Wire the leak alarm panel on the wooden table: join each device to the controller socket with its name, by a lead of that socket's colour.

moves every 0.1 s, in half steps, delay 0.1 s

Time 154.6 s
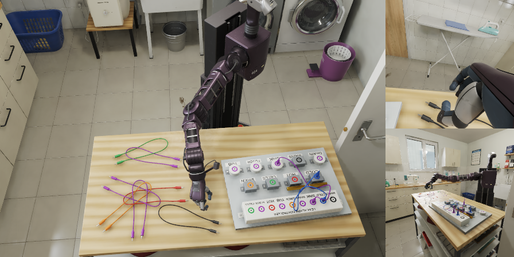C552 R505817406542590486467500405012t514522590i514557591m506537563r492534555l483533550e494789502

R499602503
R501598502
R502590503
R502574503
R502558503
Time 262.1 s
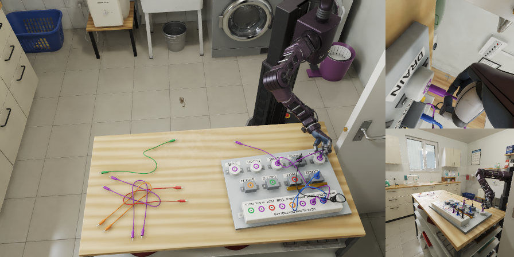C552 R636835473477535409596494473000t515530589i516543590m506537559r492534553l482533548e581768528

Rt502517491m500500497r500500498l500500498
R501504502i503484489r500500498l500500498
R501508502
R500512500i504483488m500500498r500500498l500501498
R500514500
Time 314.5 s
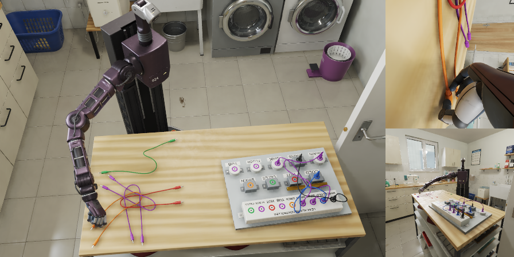C552 R384854401467571437589500454008t514525590i515555591m505537562r492534555l482533550e363798498

R501500506t501504500i501495500
R500500507
R500500507
Rt500502500i500495500
Ri500495500
Rt500498499i500499499
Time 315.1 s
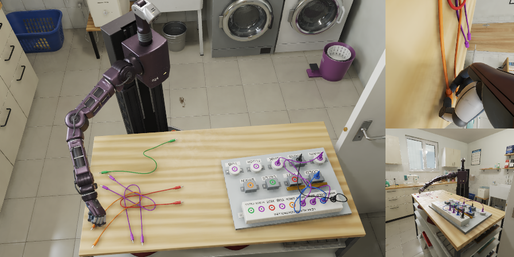C552 R384854402467571437589500454003t515528590i515551592m505536562r492534555l482533550e363797499

Rt501503498i501495497m500500498r500500498l500500498
Rt501509495i502492494m500500497
Rt501510495i502491495r500500497l501500498
R505494504t502513493i503488493m500500497l501501498
R506482506t502514493i502487492r500500498
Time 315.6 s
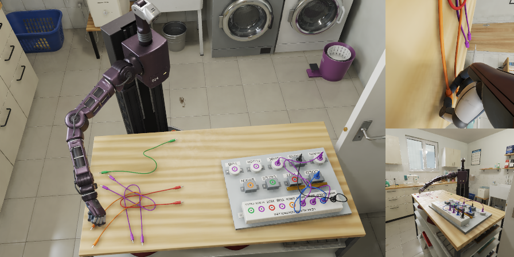C552 R384854402467571437589500454002t515528589i516549591m505537560r492534553l482533548e363797499

R507460507497500499500i503487493m500500497r500500498l500500498
R508438509t501509496i502491496r500500498l500500498
R512418512494498499500t501507497i501493497m500500497r500500498
R515402512493496497500r500500498l500500498
R517392516491496496500m500500498r500500498
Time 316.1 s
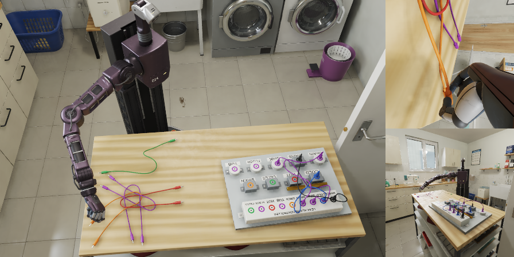C552 R385844403468570436589499454002t515528590i516548591m505537556r492534550l482534546e359788499

R516390518491496496500t500507497m500501498r500501498l500501498
R517390520488496496500
R521394522488496496500t500508496i501493496
R525398525485496495500t500507497r499501499l500501499
R528398530482496497500m500500499
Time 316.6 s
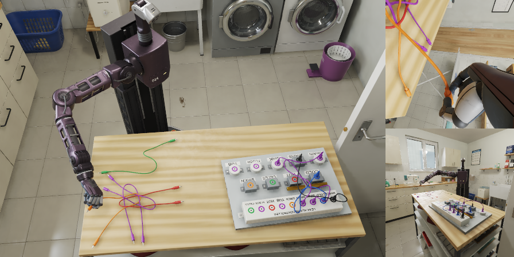C552 R389817406472565429590492458002t515528590i515548592m505538553r492534548l482535543e355766504

R532400532479496496500t501507497
R534402533477496497500r500501499
R537402534477494497500
R537402534477494497500t501508496r500501500
R537400534476496496500t501510495i502491495
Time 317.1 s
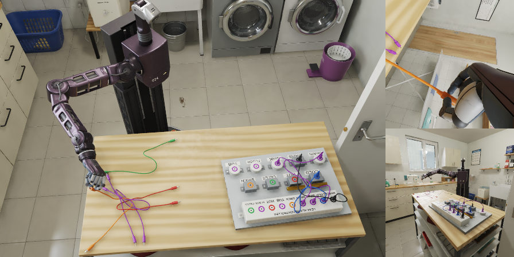C552 R397792413477552418591483463002t515528590i515548591m505538552r491536547l482535543e350762512

R536402532475496497500t501511494i502490494
R536402532472494496500t501513493i502488493
R534404533471494494500t502515492i503487492
R537404534468494494500t502516491i503486491
R537402534465494493500i502486490
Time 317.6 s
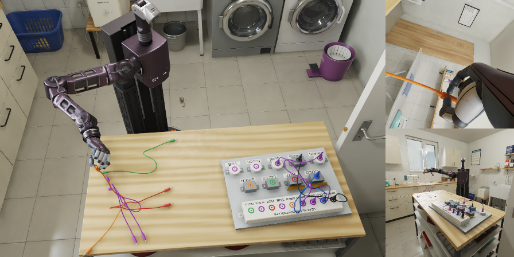C552 R405767420482533407592473472002t515528590i517548592m505538552r491536547l482535542e347762516

R536404532465494493500t502516490
R536402532463494492500
R539402533463494492500
R539404533463494492500
R538404531463494492500
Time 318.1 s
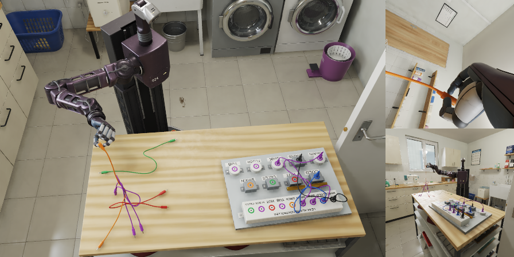C552 R414742428488505401591461487002t515528590i515548592m505538552r491536547l482535542e347767513

R538402531463494492500
R538402531463494492500
R538402531463494492500
R538404531463494492500
R537402529464494491500
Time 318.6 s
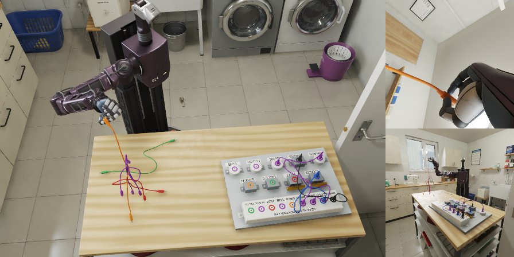C552 R423718435492475404589454505002t515528591i515548592m505538552r491536547l482535542e355773503

R533406527467496492500
R528416523471496494500
R521434520476496496500e544494473
R514454515483498496500e527492486
R508472509
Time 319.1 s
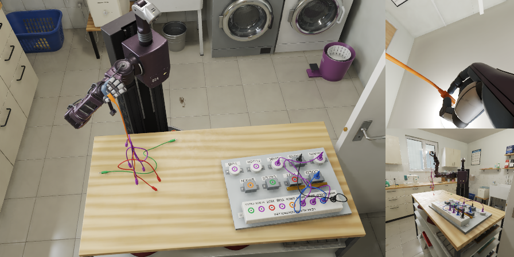C552 R430696441494451413586452520002t515528591i515548592m505538552r491536547l482535542e371777490

R503488505497500499500
hold
hold
hold
hold
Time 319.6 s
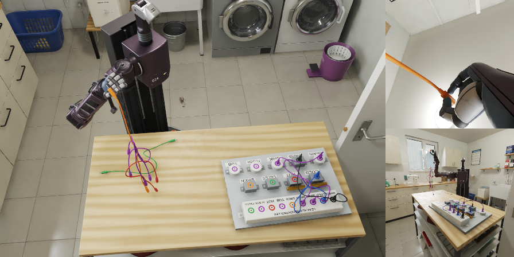C552 R431693442493448415585452522002t515528591i515548592m505538552r491536547l482535542e373776489

hold
hold
R501500502
hold
R502500503
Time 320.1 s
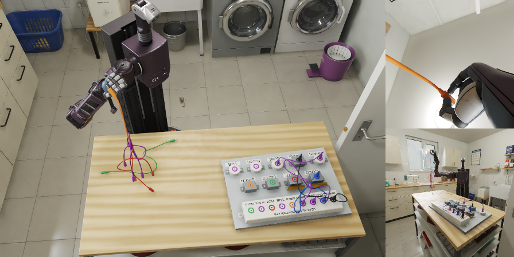C552 R431693442493448415585452522002t515528591i515548592m505538552r491536547l482535542e373776489

R502498503
hold
hold
hold
hold
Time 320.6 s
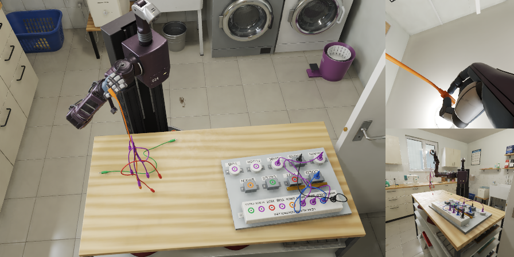C552 R431693442493448415585452522002t515528591i515548592m505538552r491536547l482535542e373776489

hold
hold
hold
hold
hold
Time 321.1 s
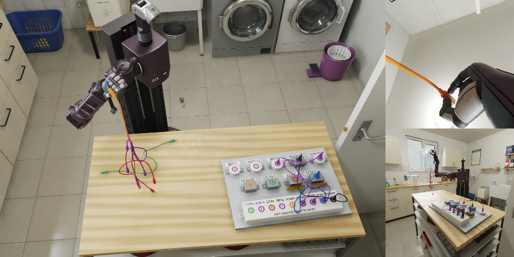C552 R431693442493448415585452522002t515528591i515548592m505538552r491536547l482535542e373776489

hold
hold
hold
hold
hold
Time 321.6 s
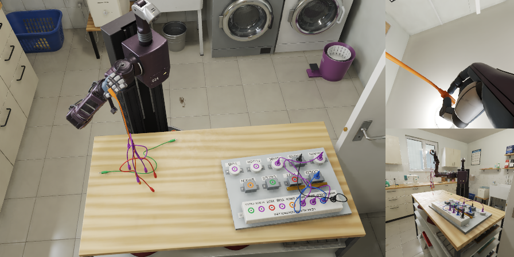C552 R431693442493448415585452522002t515528591i515548592m505538552r491536547l482535542e373776489

hold
hold
hold
hold
hold
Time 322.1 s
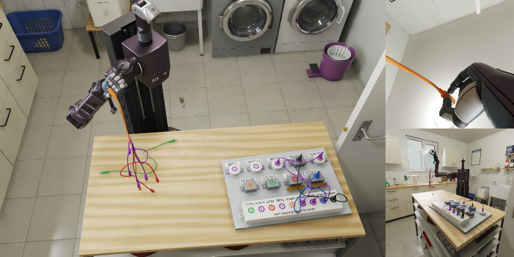C552 R431693442493448415585452522002t515528591i515548592m505538552r491536547l482535542e373776489

hold
hold
hold
hold
hold
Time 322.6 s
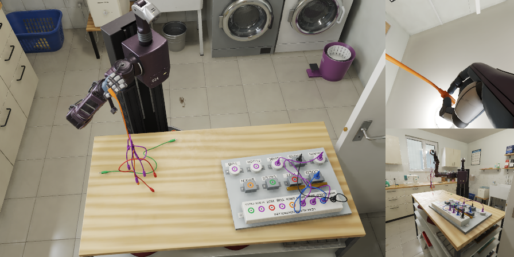C552 R431693442493448415585452522002t515528591i515548592m505538552r491536547l482535542e373776489

hold
hold
hold
hold
hold
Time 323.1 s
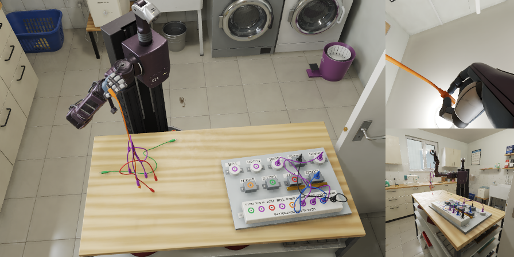C552 R431693442493448415585452522002t515528591i515548592m505538552r491536547l482535542e373776489

hold
hold
hold
hold
hold
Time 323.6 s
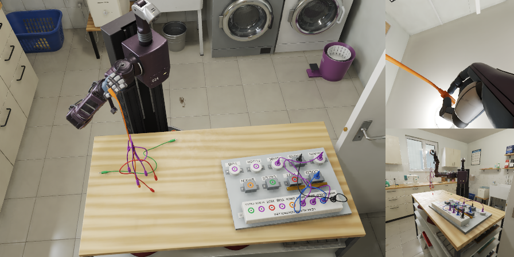C552 R431693442493448415585452522002t515528591i515548592m505538552r491536547l482535542e373776489

hold
hold
hold
hold
hold
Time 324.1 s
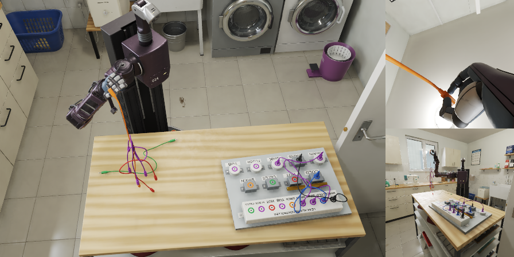C552 R431693442493448415585452522002t515528591i515548592m505538552r491536547l482535542e373776489

hold
hold
hold
hold
hold
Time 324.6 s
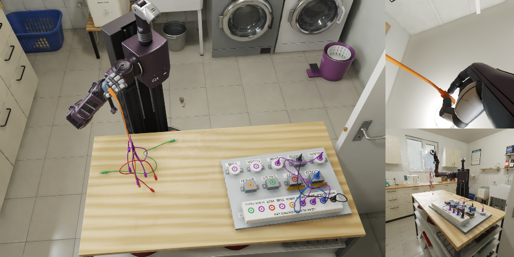C552 R431693442493448415585452522002t515528591i515548592m505538552r491536547l482535542e373776489

hold
hold
hold
hold
hold
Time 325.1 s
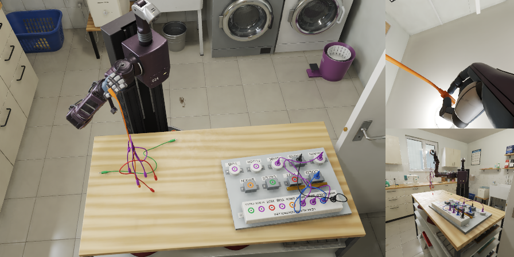C552 R431693442493448415585452522002t515528591i515548592m505538552r491536547l482535542e373776489

hold
hold
hold
hold
hold
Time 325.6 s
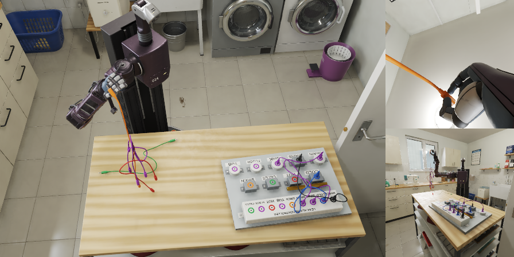C552 R431693442493448415585452522002t515528591i515548592m505538552r491536547l482535542e373776489

hold
hold
R504504500
R507510493504500500500
R513518483511498498500
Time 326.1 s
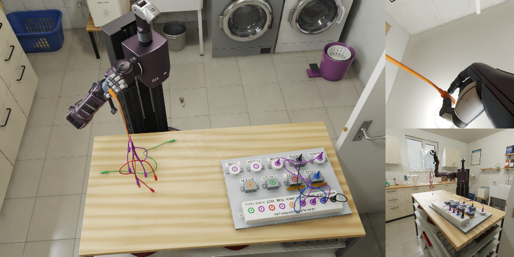C552 R431694441493449414585452522002t515528591i515548592m505538552r491536547l482535542e373776489

R518526472517496497500
R526534465522494494500
R528540462526492493500
R528542466530492491500
R526544477530490488500
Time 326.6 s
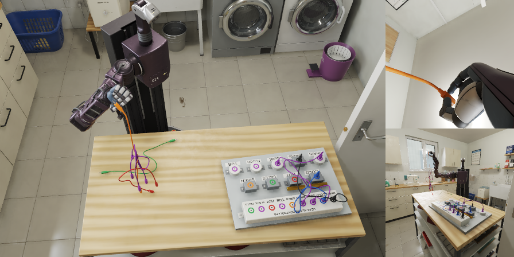C552 R436702433496464407582445517002t515528591i515548592m505538552r491536547l482535542e376778487

R527542498531490486500
R528542515528490485500
R529542532526490484500
R527544544525490483500
R527544552525490483500
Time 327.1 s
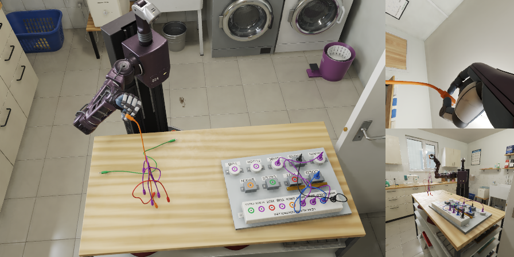C552 R443714434501488401573432509002t515528591i515548592m505538552r491536547l482535542e380781486

R525542553522490482500
R526542554523490481500
R525544555525490483500
R526544557525490483500
R526544557526490482500
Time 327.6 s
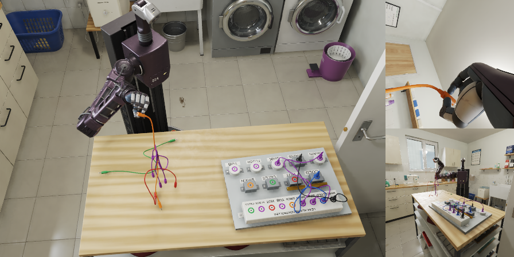C552 R449726447509508401561421500002t515528591i515548592m505538552r491536547l482535542e382786485

R525542555527490483500
R524544551527490483500e525510494
R525542541525492487500e510498496
R526540531524492490500e468458505
R524540523525492492500e441418515
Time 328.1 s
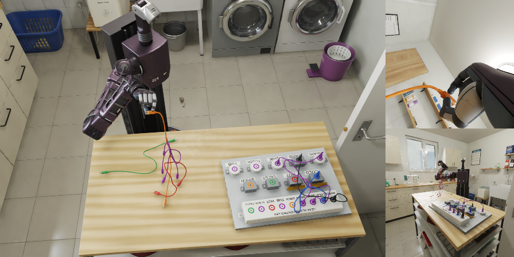C552 R455738458520527406550415486002t515528591i515548592m505538552r491536547l482535542e387789484

R518546515530494491500
R518550510531494490500
R526558505534494493500i503487492e478450514
R532560502536496494500e475426517
R535558500538496493500i503486491e495442510
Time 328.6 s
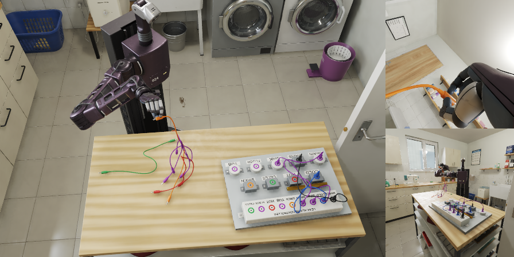C552 R461751461527548416545417467002t515528591i515548592m505538552r491536547l482535542e378775487

R541554498539496490500e513468499
R552550494537496491500
R561544488534496491500
R564538486533496489500i503486491
R566534485533498489500t501512493i502489493
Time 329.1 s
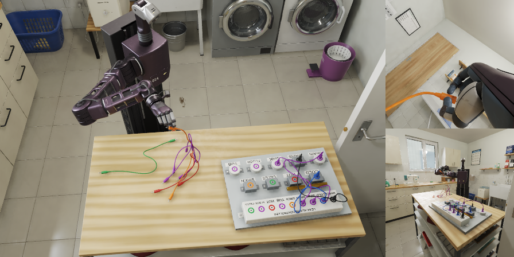C552 R473764460534569436540428444002t515529590i516548592m505538552r491536547l482535542e383766486

R566532485531498490500t502513492i503487492
R566534485531498490500t501510494i502490494
R566536485529500489500
R566536485529502489500t501508496i502492495
R566534485527502490500e551504492
